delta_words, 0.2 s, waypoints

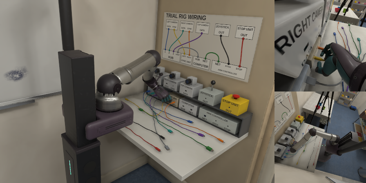R 250 644 1472, 39 87 29, 59 0 -81, 12, tips 17 28 107, 17 65 108, 6 44 67, -10 42 59, -22 41 54. Base. Camera 683, 1 36 93, 100 -4 0

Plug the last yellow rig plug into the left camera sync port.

R left 12 up 14 near 7 tipaway 0 close 3t500502500i500499499m500500505r500498504l501499503 B500500500
